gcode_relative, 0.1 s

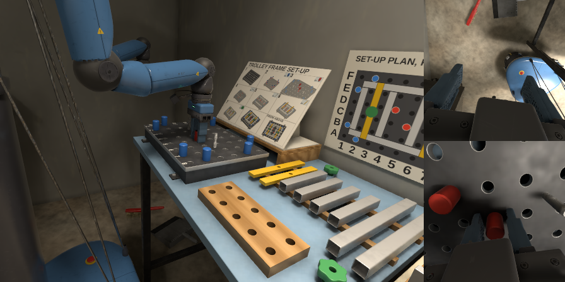R 432 -128 65, 0 0 -100, -5 -100 0, 37. L 433 464 132, 0 0 -100, 0 -100 0, 94. Base. Camera 35 -772 331, 54 77 -34, 83 -55 9

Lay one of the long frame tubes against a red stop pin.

T1 G91 G1 X-0.5 Y-0.3 Z3.6
